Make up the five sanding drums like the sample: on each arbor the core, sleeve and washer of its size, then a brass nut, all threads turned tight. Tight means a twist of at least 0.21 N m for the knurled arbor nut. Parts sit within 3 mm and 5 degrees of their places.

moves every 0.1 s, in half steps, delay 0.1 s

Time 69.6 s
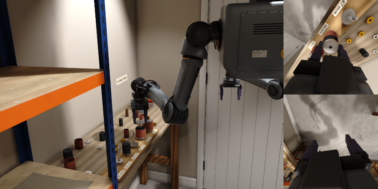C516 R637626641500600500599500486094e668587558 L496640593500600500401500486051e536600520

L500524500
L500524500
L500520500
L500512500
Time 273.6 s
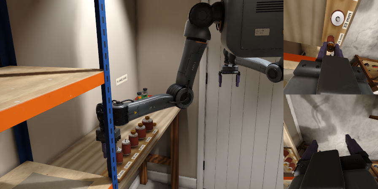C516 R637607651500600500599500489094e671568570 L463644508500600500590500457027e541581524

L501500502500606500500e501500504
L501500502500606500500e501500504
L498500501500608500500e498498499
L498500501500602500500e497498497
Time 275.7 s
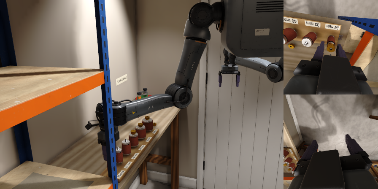C516 R637607651500600500599500489094e671568570 L463644508500600500461500408042e540581522

L500456508500434500500e508508570
L503466520499432498500
L499480535500426500500
L500492554500414500500
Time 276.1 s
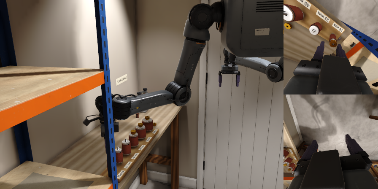C516 R637607651500600500599500489094e671568570 L463636513500600500517500402042e542582536

L501502566498406501500
L500506568498404501500
L499512566500404500503
L499516566500404500500
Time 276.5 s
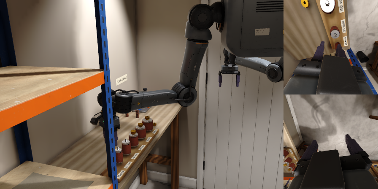C516 R637607651500600500599500489094e671568569 L463636526500600500573500432042e548583538

L500522564500404500500
L500524562500404500500
L498526563500404500500
L499526565500404500500
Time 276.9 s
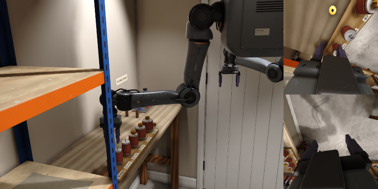C516 R637607651500600500599500489094e671568570 L463641540500600500600500499045e552584536

L500526564501404502500
L500526562500404500500
L500526562500404500500
L498526563500404500500
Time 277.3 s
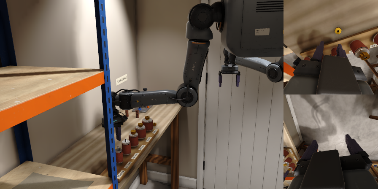C516 R637607651500600500599500489094e671568570 L463647554501600500574500567045e551584537

L501532549500424500500
L499538529500460500500
L499532513500486500500
L499514504
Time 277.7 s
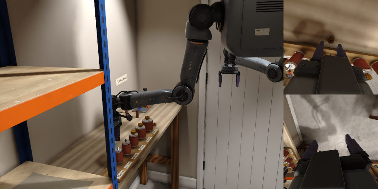C516 R637607651500600500599500489094e671568569 L463655564501600500536500593045e548583542

L500502500
hold
hold
hold
L498526501
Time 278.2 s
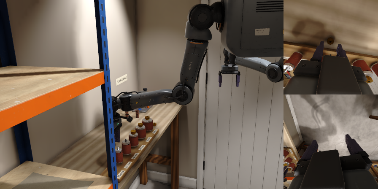C516 R637607651500600500599500489094e671568569 L463656564500600500536500593045e548583542

L498550499
L500550500
L500540500
L500522500
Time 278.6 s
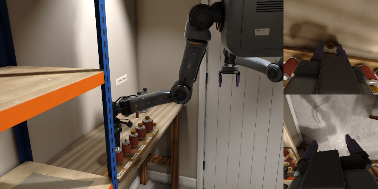C516 R637607651500600500599500489094e671568570 L462664564501600500536500593045e546583544

L500506500
hold
L500500500500500500470
hold
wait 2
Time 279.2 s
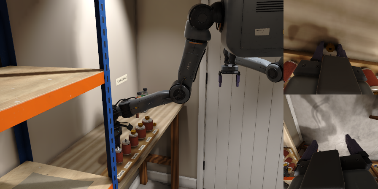C516 R637607651500600500599500489094e671568570 L462667564500600500536500593045e545582545

hold
hold
hold
hold
L500480500500490500500
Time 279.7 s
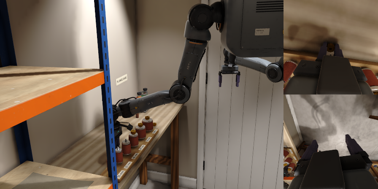C516 R637607651500600500599500489094e671568570 L462667564500600500536500593027e545582545

L500460500500476500500
L501458496498446501500
L503464489498414501500
L506470482500400500500
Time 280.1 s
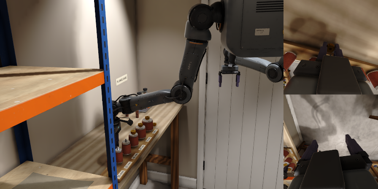C516 R637607651500600500599500489094e671568570 L462660563500600500514500599027e547583545

L506474476500398500500
L504476470499398498500
L506476469499398498500
L504474470498398501500
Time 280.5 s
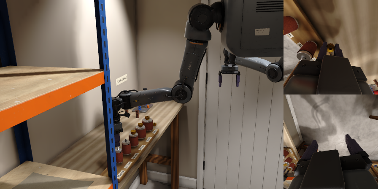C516 R637607651500600500599500489094e671568570 L464654558500600500440500580027e547582547

L507476471498400501500
L507476471500400500500
L506476469499398498500e489502474
L506476469499398498500e498506453
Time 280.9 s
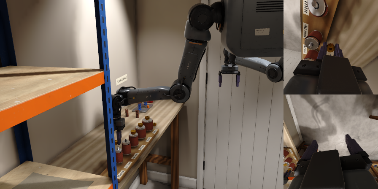C516 R637607651500600500599500489094e671568570 L465649551499600500401499513027e545582547

L506478467500398500500e503506448
L506476469500398500500e505504449
L506476469500398500500e507502450
L506478469500398500500e511502456
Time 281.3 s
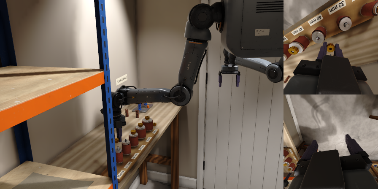C516 R637607651500600500599500489094e671568570 L467642544500600500427500432027e546583533

L508482469500396500500e513502461
L507484465500398500500e513500470
L507488463500398500500e510500475
L509494463500396500500e507500480
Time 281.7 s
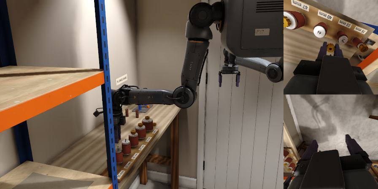C516 R637607651500600500599500489094e671568570 L468639537500600500488500401027e548583528

L509498463500398500500e507500486
L508500467499408498500e501498487
L507504471499424498500e502500493
L502502483500456500500
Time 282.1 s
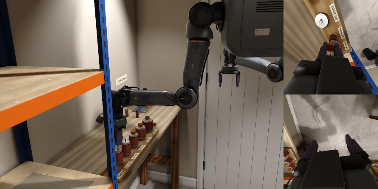C516 R637607651500600500599500489094e671568570 L470638529500600500560500420027e549583524

hold
L500500500498498501500
hold
L500500500500500500500
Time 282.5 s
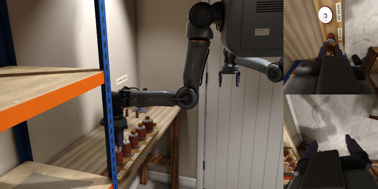C516 R637607651500600500599500489094e671568570 L470638527500600500574500433027e550583523

L500500500
L500508500
L500516500
L500518500
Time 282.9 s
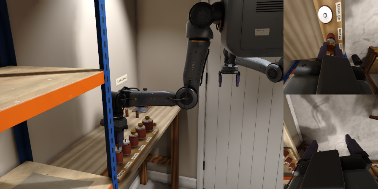C516 R637607651500600500599500489094e671568570 L470639527500600500575500433027e550583525

L500518500
L500512500
hold
hold
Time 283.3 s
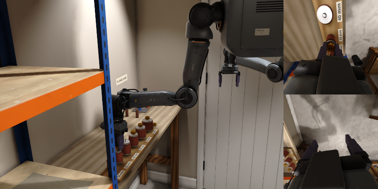C516 R637607651500600500599500489094e671568569 L470642527500600500575500433027e550584529

L500506500500546500500
L500506500500590500500
L500506500500604500500
L500506500500606500500
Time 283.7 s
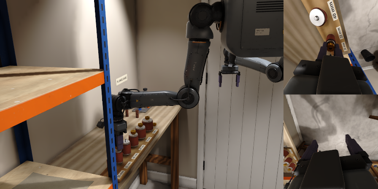C516 R637607651500600500599500489094e671568569 L470642527500600500549500413027e552584530

L500506500500608500500
L501506502500608500500
L501506502500606500500
L501506502500606500500
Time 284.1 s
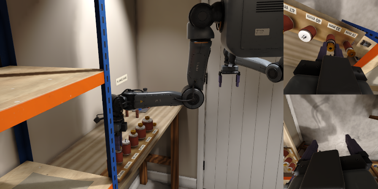C516 R637607651500600500599500489094e671568570 L470642527500600500470500405027e557585531

L501506502500608500500
L501506502500608500500
L501506502500606500500
L501506502500606500500
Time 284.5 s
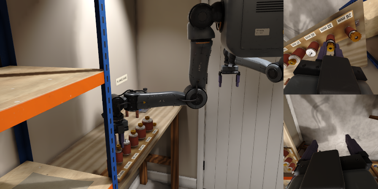C516 R637607651500600500599500489094e671568570 L470642527500600500406500465027e560585533

L501506502500608500500
L501506502499608498500
L502506501499606498500
L502506501500606500500
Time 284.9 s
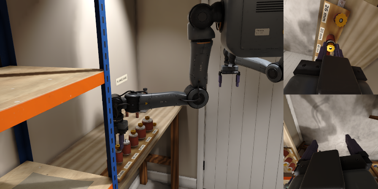C516 R637607651500600500599500489094e671568570 L470642527500600500406500535027e561585534

L502506501500608500500
L502506501499608498500
L502506501499606498500
L502506501500606500500
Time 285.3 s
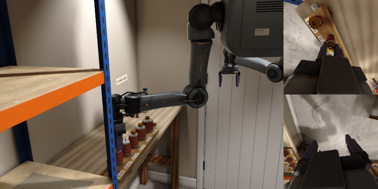C516 R637607651500600500599500489094e671568570 L470642527500600500461500592027e560585535

L502506501500608500500
L502506501499608498500
L502506501499606498500
L502506501500606500500e475498498
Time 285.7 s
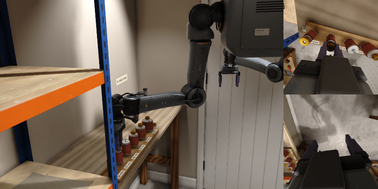C516 R637607651500600500599500489094e671568570 L470643527500600500540500592027e557585536

L502506501500608500500
L502506499499608498500
L502506499499606498500
L502506499500606500500e489498490
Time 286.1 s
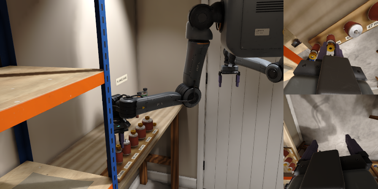C516 R637607651500600500599500489094e671568570 L470643527500600500594500534027e552584537

L502506499500608500500e499500490
L502506499500608500500e502500491
L502506499500606500500e500502492
L502506499500606500500e502502491
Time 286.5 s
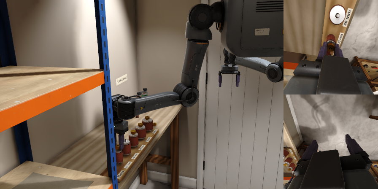C516 R637607651500600500599500489094e671568569 L470643527500600500590500456027e550584536

L500506500500608500500e502502491
L500506500500608500500e502500491
L500506500500606500500e504502491
L500506500500606500500e502500491
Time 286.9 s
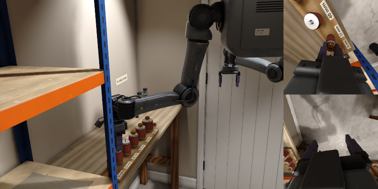C516 R637607651500600500599500489094e671568569 L470643527500600500520500402027e550584536

L501506502500608500500
L501506502500600500500e493498489
L501506502500562500500
hold
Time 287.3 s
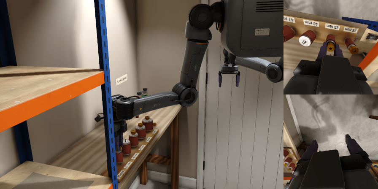C516 R637607651500600500599500489094e671568570 L470643527500600500453500412027e549584536

hold
hold
L501506502500502500510
hold
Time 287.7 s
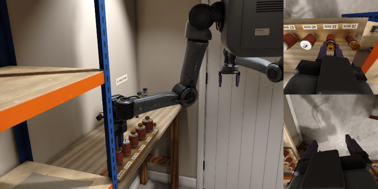C516 R637607651500600500599500489094e671568570 L470643527500600500445500417027e549584536

hold
hold
hold
hold
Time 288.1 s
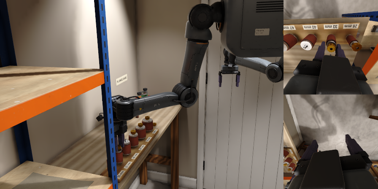C516 R637607651500600500599500489094e671568570 L470644527500600500444500417037e549584535

L500500500500474500500
L500500500500430500500
L500500500500404500500
L500500500500394500500
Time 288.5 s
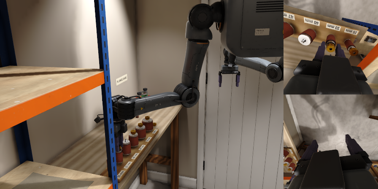C516 R637607651500600500599500489094e671568570 L470644527500600500476500403037e550584535

L500500500500394500500
L500500500498394501500
L500500500498394501500
L502502499500394500500
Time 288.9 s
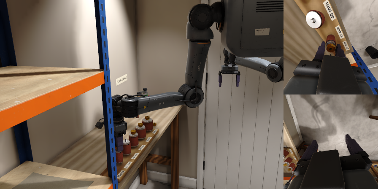C516 R637607651500600500599500489094e671568570 L470644527500600500564500423037e556585536

L500500500500394500500
L500500500498394501500
L499500498498394501500
L500500500500394500500
